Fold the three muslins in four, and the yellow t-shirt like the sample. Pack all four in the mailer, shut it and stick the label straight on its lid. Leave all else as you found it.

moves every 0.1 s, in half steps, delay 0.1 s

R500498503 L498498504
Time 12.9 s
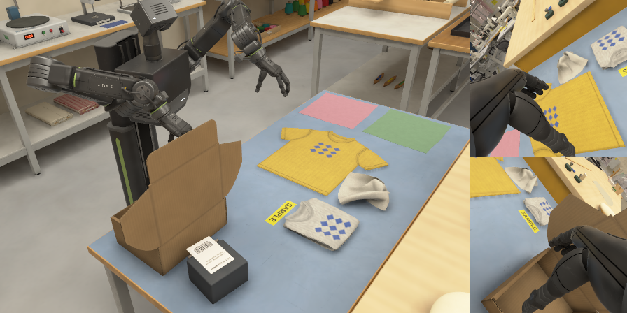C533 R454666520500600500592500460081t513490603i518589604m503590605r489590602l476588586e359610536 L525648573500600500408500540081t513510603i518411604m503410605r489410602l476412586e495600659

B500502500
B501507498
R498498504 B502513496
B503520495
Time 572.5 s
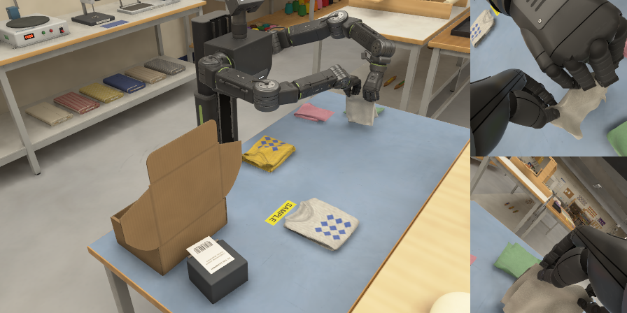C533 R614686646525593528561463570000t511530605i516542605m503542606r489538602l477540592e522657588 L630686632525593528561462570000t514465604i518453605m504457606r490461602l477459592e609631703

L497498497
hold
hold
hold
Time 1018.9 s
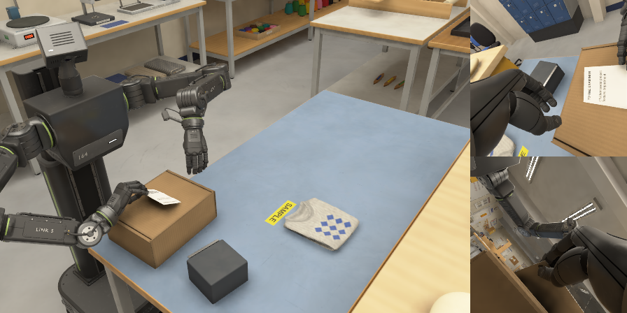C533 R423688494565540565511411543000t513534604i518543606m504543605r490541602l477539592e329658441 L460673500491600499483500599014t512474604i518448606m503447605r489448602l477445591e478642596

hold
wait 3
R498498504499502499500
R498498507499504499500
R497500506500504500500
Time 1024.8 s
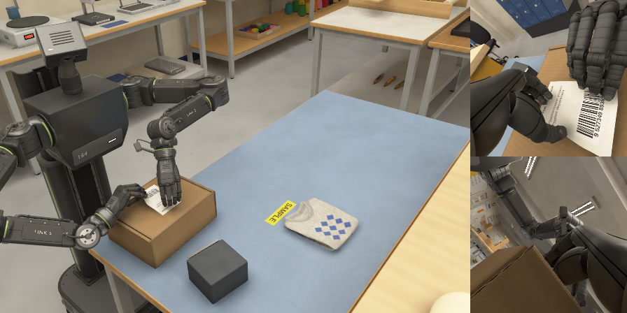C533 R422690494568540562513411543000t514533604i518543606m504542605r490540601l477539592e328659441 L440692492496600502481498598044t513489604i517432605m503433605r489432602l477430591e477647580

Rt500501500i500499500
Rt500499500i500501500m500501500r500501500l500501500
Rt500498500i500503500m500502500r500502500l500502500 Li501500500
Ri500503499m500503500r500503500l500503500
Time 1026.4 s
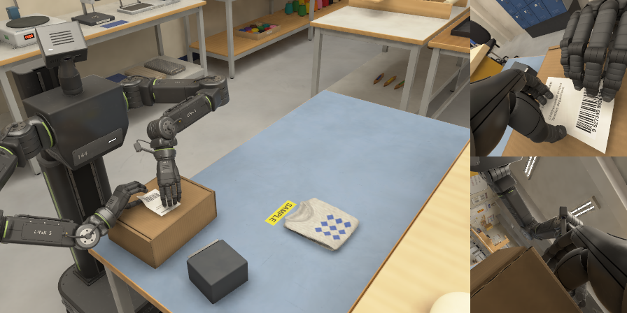C533 R422690494568540562513411543019t512521604i518553605m504552606r490553602l477555592e328659441 L440693492496600502481498598043t512489604i518432605m503433605r489432602l477430591e477647579

R500498503
hold
Rt500501500
hold
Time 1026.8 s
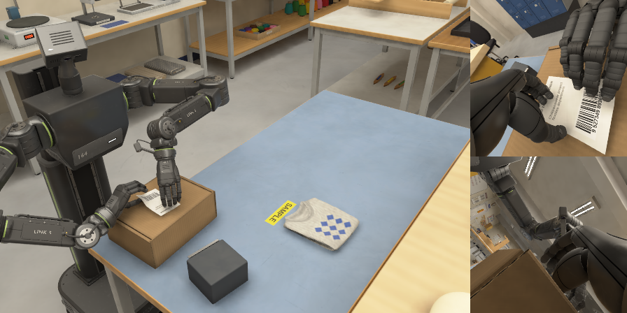C533 R422690494568540562513411543017t512523604i518553605m504552606r490553602l477555592e328659441 L440693492496600502481498598043t512489604i518432605m503433605r489432602l477430591e477647579

Rt500501501
hold
hold
hold
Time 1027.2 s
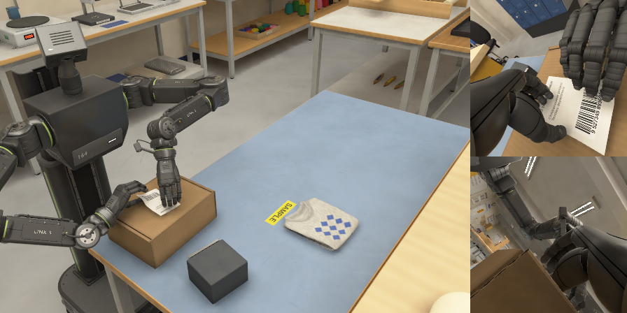C533 R422690494568540562513411543016t512524605i518553605m504552606r490553602l477555592e328659441 L440693492496600502481498598043t512489604i518432605m503433605r489432602l477430591e477647579

R496498498
R493498493
R489498488t501500499
R486498485
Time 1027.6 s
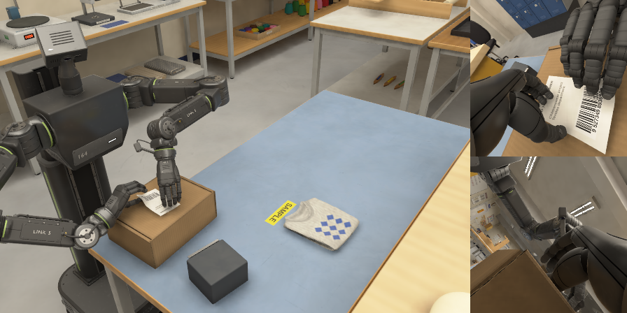C533 R421689493568540562513411543016t512524605i518553605m504552606r490553602l477555592e327659441 L440693492496600502481498598043t512489604i518432605m503433605r489432602l477430591e477647579

R484496482
R481496480
R481494480t500499500
R481494480t499499500
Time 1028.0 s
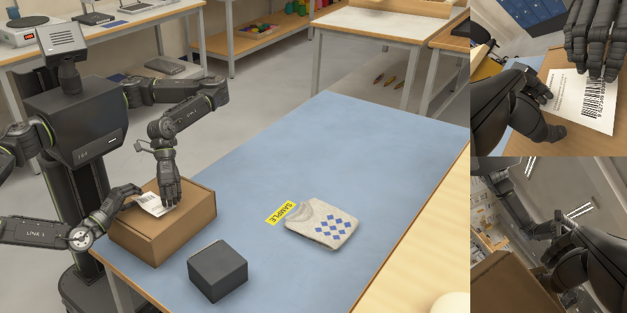C533 R419689490568540562513411543016t513524604i518553605m504552606r490553602l477555592e324658441 L440693492496600502481498598043t512489604i518432605m503433605r489432602l477430591e477647579

R481492480
R481490480
R484486480
R485482481
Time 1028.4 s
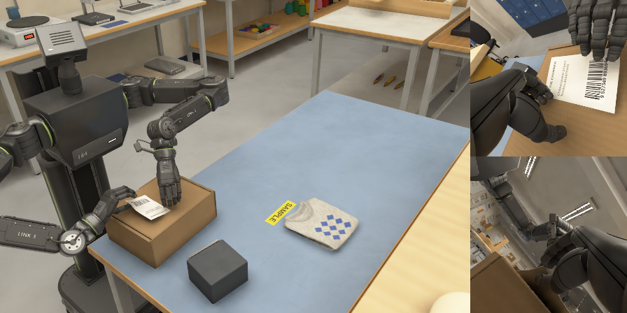C533 R415688486568540562513411543017t513523604i518553605m504552606r490553602l477555592e320657442 L440693492496600502481498598043t512489604i518432605m503433605r489432602l477430591e477647579

R485480484
R486478485
R486476485t500501500
R488476487
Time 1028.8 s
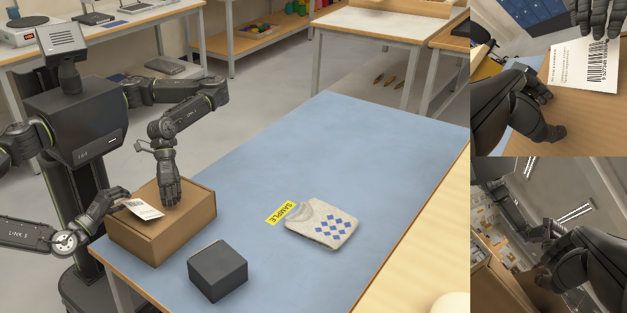C533 R413685482568540562513411543017t513523604i518553605m504552606r490553602l477555592e316656443 L440693492496600502481498598043t512489604i518432605m503433605r489432602l477430591e477647579

R489476488
R490478490t500500501
R492482491
R492486494
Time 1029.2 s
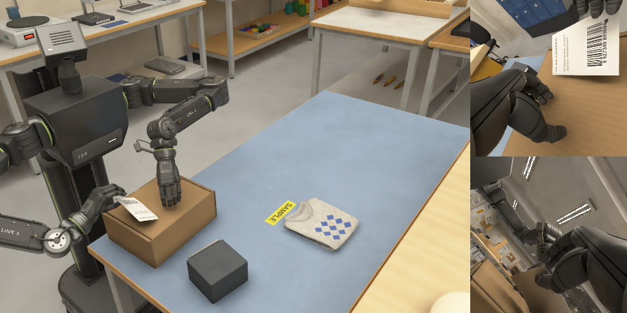C533 R410681479568540562513411543016t513524604i518553605m504552606r490553602l477555592e313654444 L440693492496600502481498598043t512489604i518432605m503433605r489432602l477430591e477647579

hold
hold
hold
Rt500500499
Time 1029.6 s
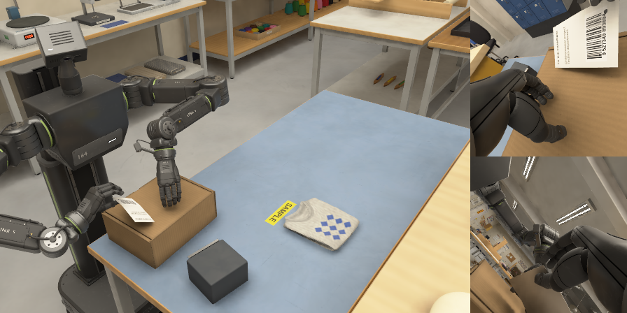C533 R409679478568540562513411543016t513524605i518553605m504552606r490553602l477555592e311654444 L440693492496600502481498598043t512489604i518432605m503433605r489432602l477430591e477647579

hold
L500498503t500503500i500498500m500497500r500497500l500498500
R500494503 L500492503t500508500i500492500m500492500r500492500l501494500
R500490503 L500486503t500512500i500488500m500488500r500489500l501491499
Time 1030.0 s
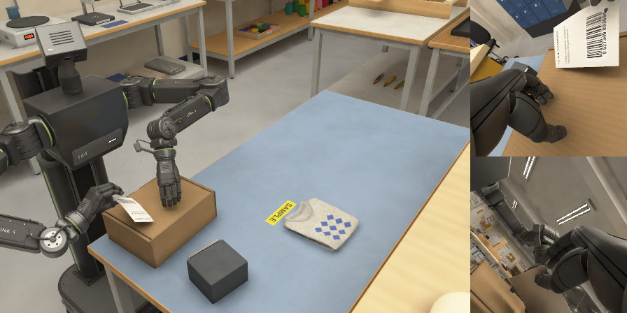C533 R409679478568540562513411543016t513524604i518553605m504552606r490553602l477555592e311654444 L440693492496600502481498598044t512489604i518432605m503432605r489432602l477430591e477647579

R501486504 L501478504
R501486504t500499500 L503472506l500496498
R503488506 L505468509
R505490509 L507466510500498500500
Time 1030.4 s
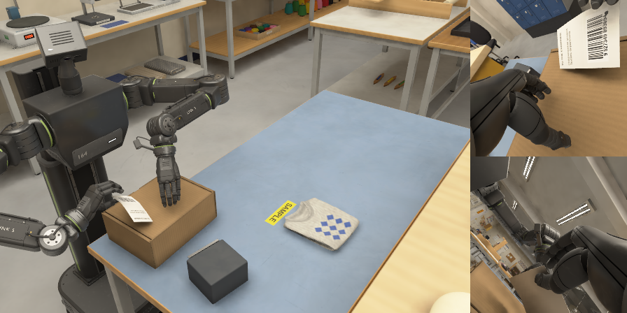C533 R410677478568540562513411543016t513524604i518553605m504552606r490553602l477555592e311653444 L440689492496600502481498598067t512500605i518420606m503421605r489421602l478422590e477646580

R511492515e516492496 L508466514500494500500r500499500l499497499
R515494522500498500500 L511466517500492500500
R519496526t500501500 L512468522500492500500
R523498530500498500500 L512472522500492500500
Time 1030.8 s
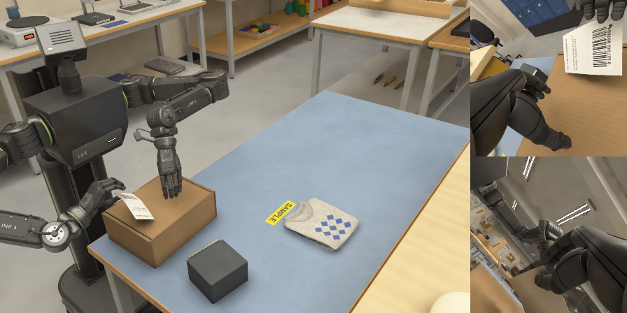C533 R411676480567540562513411543017t513523604i518553605m504552606r490553602l477555592e313652444 L442683494496600501478498598068t512501604i518420605m503420605r489420602l477420590e477642582

R525498529500498500500 L511476520500492500500
R523498530m499501500 L508480517500492500500
R523498530500498500500 L504482513500494500500e498482513
R524498532t500500501e533498494 L500484511500492500500e496478507
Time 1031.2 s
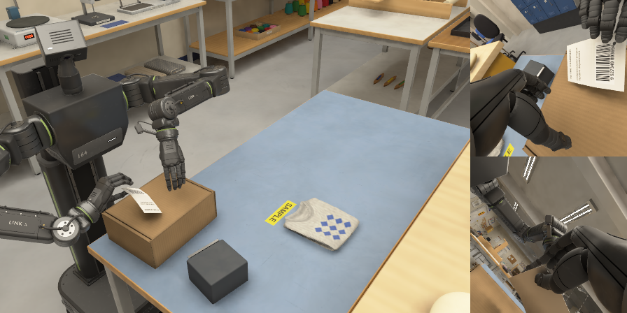C533 R416676485566540563512411543016t513524604i518553605m504552606r490553602l477555592e317652442 L444679497496600501473498596068t512501604i518420605m503420605r489420602l477419589e477640586

R523500530500498500500 L498486510500492500500e494474505
R523500530500498500500 L495490510500492500500e494476503
R523500530500498500500 L494490508500492500500e496476504
R523502530499498499500 L491492508500492500500e494476500
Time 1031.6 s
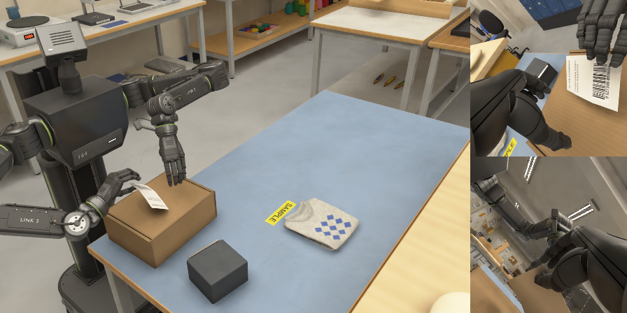C533 R420676490566540564512410543017t513524605i518553605m503553606r490553602l477555592e323652441 L444677499496600501469498595068t512501604i518420605m503420605r489420602l477419589e476636587

R522502529499498499500 L491494508500492500500e494478500
R520502525500498500500 L491496508500492500500e494480500
R518502522t500499500 L493496507e496486501
R512502516 L494496505500496500500
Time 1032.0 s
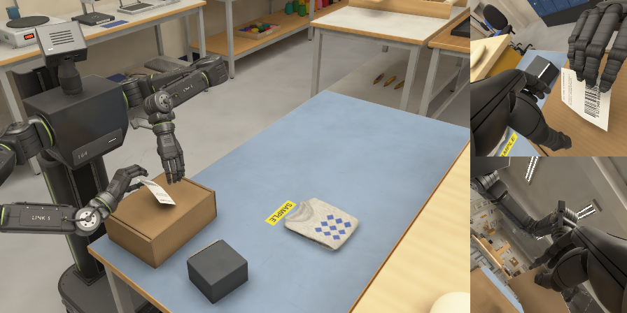C533 R425676495565539565511411543017t513524605i518553605m503553606r490553602l477555592e329653441 L443676500496600501464498593068t512501604i518420605m503420605r489420602l477419589e475632587

R505500511t500499499
hold
hold
L498500504
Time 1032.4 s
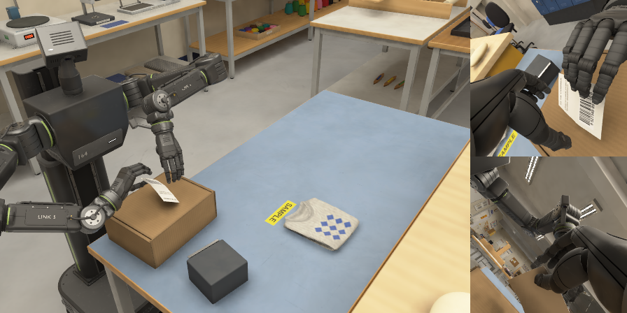C533 R426677497564539566511410543017t513523604i518553605m503553606r490553602l477555592e331654441 L442676500496600501462498593068t512501604i518420605m503420605r489420602l477419589e475631587

hold
hold
Rt500501500 L499498501
hold
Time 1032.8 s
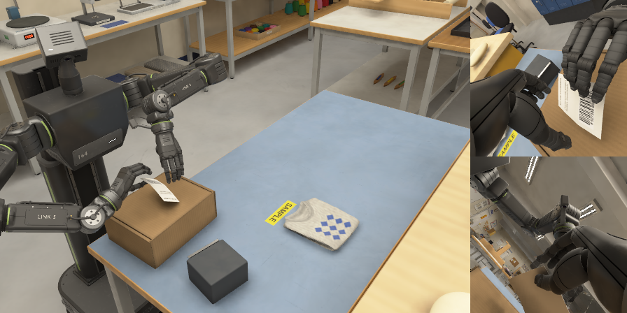C533 R426677497564539565511410543018t513523604i518553605m503553606r490553602l477555592e331654441 L442676501496600501462498593068t512501604i518420605m503420605r489420602l477419589e475631587

R499502501
R499504501500498500500
R496506501
R493506501t500500501
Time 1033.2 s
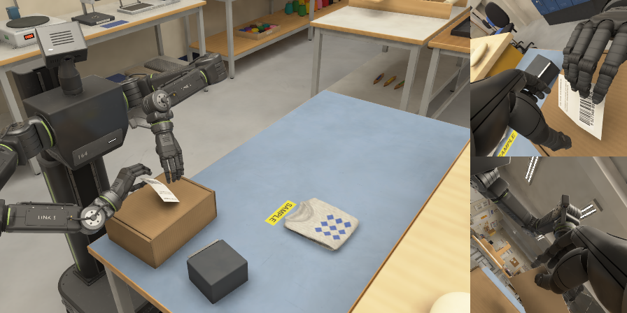C533 R426677497564539566511410543017t513524604i518553605m503553606r490553602l477555592e331654441 L442676500496600501462498593068t512501604i518420605m503420605r489420602l477419589e475631587

R493508501
R492508500
R492510500
R493510501
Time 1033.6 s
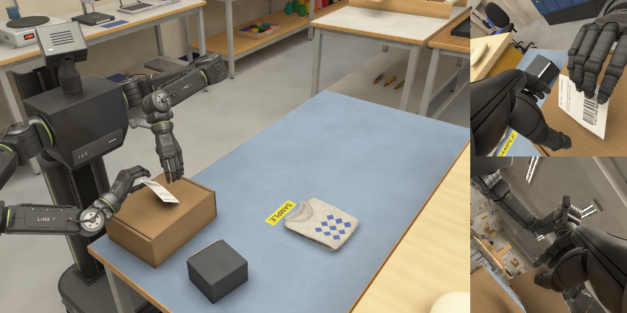C533 R425679497564539566511410543017t513523605i518553605m503553606r490553602l477555592e330654441 L442676500496600501462498593068t512501604i518420605m503420605r489420602l477419589e475631587

R493510501
R494510500500498500500
R494510500t500500499
R493510501
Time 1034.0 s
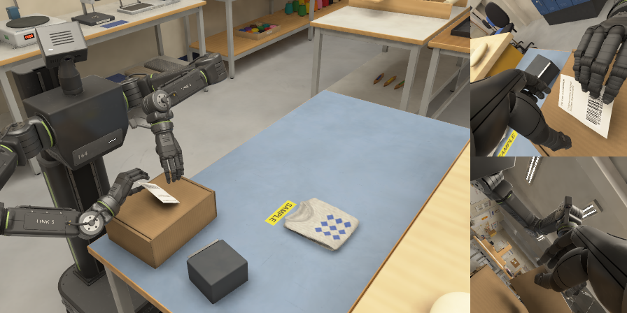C533 R424681497564539566510410543017t513524605i518553605m503553606r490553602l477555592e330655441 L442676500496600501462498593068t512501604i518420605m503420605r489420602l477419589e475631587

R493510501
R493510501
R493510501
R494510500
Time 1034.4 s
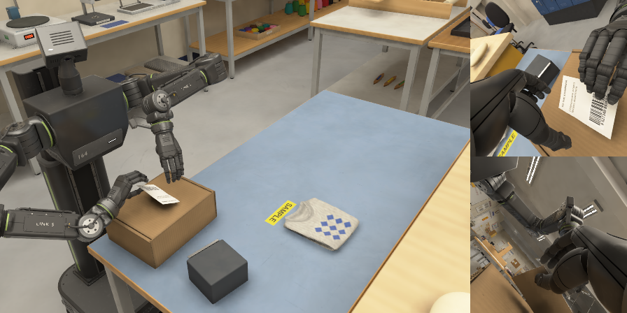C533 R423683497563539567510410543017t513524604i518553605m503553606r490553602l477555592e329656441 L442676500496600501462498593068t512501604i518420605m503420605r489420602l477419589e475631587

R494510500
R494510500497498500500
R494510500
R496510498
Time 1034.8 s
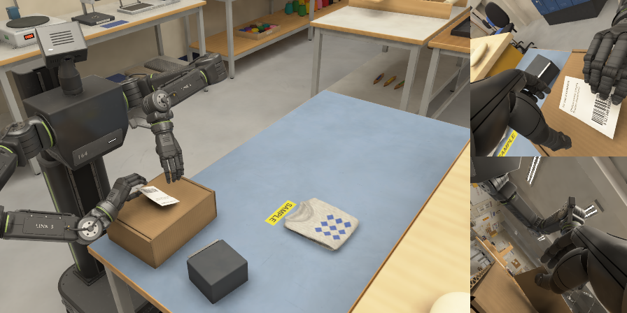C533 R422685496563540567510411544017t513523604i518553605m503553606r490553602l477555592e329657441 L442676500496600501462498593068t512501604i518420605m503420605r489420602l477419589e475631587

R496510498500500500500
R496508498t499500501
R496506501
R497504503
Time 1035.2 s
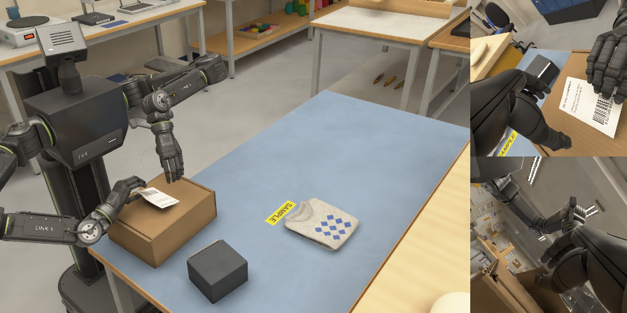C533 R421687495563540567510411544017t512523605i518553605m503553606r490553602l477555592e329657441 L442676500496600501462498593068t512501604i518420605m503420605r489420602l477419589e475631587

R499502501
hold
Rt501500500
hold
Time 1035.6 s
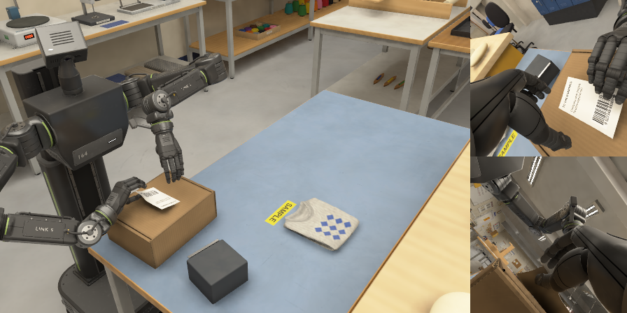C533 R421687495563540567510411544017t512523605i518553605m503553606r490553602l477555592e329658441 L442676500496600501462498593068t512501604i518420605m503420605r489420602l477419589e475631587

hold
Rt500500499 L496502501
L492506497
L486512494
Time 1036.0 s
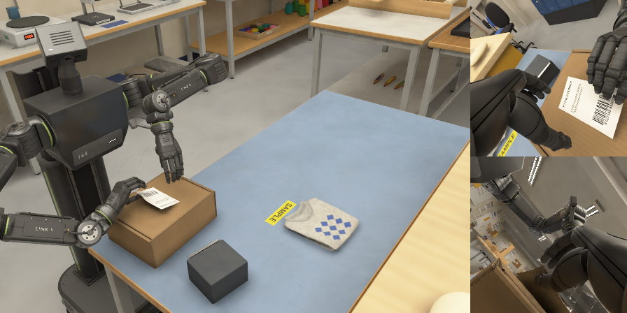C533 R421687495563540567510411544017t513524605i518553605m503553606r490553602l477555592e329658441 L442676500496600501462498593068t512501604i518420605m503420605r489420602l477419589e475631587

R499500501t500499500 L482514492499498499500
L479518489
L476520489
L478522488500498500500
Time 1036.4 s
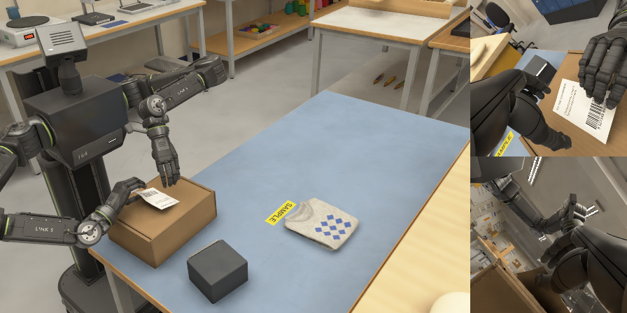C533 R421687495563540567510411544017t512523604i518553605m503553606r490553602l477555592e329658441 L439679498496600500462498592068t512501604i518420605m503420605r489420602l477419589e474631584

R500500503500502500500 L478524488500496500500
R500502503 L479524489e491494473
L480526491497496500500e489484477
R497500503 L485528492e491488481
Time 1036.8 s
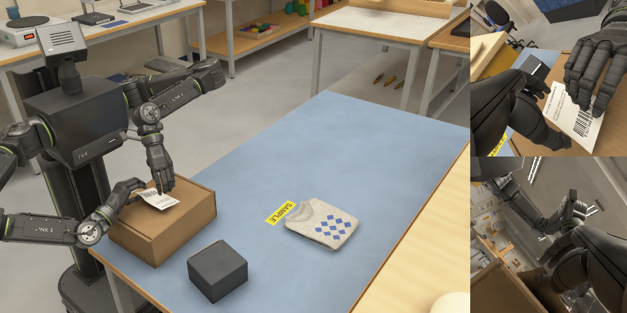C533 R421688495563540566510411544017t512523604i518553605m503553606r490553602l477555592e329658441 L435683496496600500460498592068t512501604i518420605m503420605r489420602l477419589e473632578

R497500503t500501500 L487530495
R499502501 L492530497500500500500
L492526497
R499502501 L493522498
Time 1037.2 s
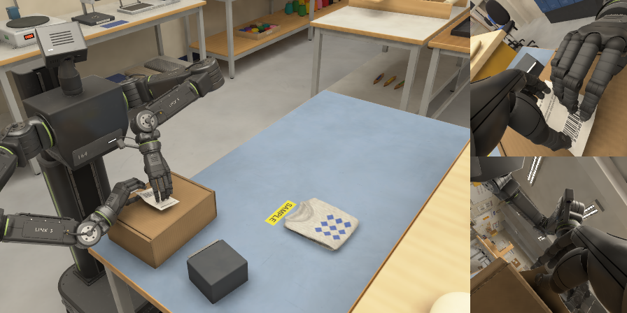C533 R421688495564540566510411544017t513524604i518553605m503553606r490553602l477555592e328658441 L433689495496600500459499591068t512501604i518420605m503420605r489420602l477419589e472631575

L496516501
L499510501
hold
hold
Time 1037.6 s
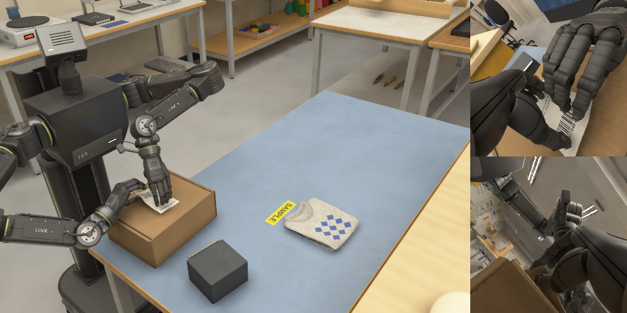C533 R421688495563540566510411544016t513524604i518553605m503553606r490553602l477555592e328658441 L432692494496600500459499591068t512501604i518420605m503420605r489420602l477419589e472633573

hold
Rt500499500
L500502503
L500504503
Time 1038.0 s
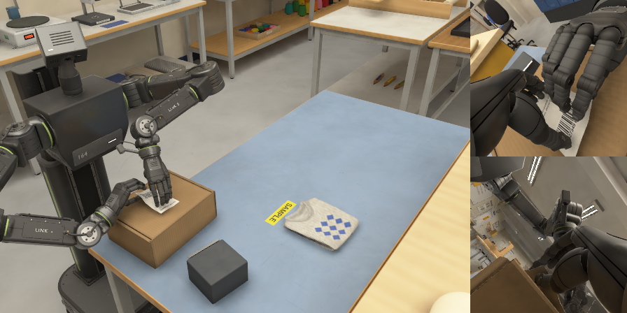C533 R421688495563540566510411544017t513524604i518553605m503553606r490553602l477555592e328658441 L432692494496600500459499591068t512501604i518420605m503420605r489420602l477419589e472633573

L500506503
L500506503
L499506501
Rt500501500 L499506501
